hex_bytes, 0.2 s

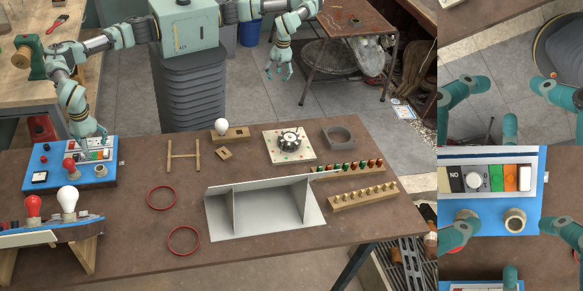R -459 929 856, -1 100 -1, 92 0 -38, 71, tips 0 -44 147, 38 21 147, -37 22 146. L 265 897 1259, 0 100 2, -95 1 -31, 50, tips 0 33 147, 29 -16 147, -28 -16 146. Base. Camera 1903, 0 73 68, 100 -1 0

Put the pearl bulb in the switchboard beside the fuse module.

9CAA197FC7F87F75CA7E98008008008008008008008008008007FB802800800800A70800800800800800800800800800800800800
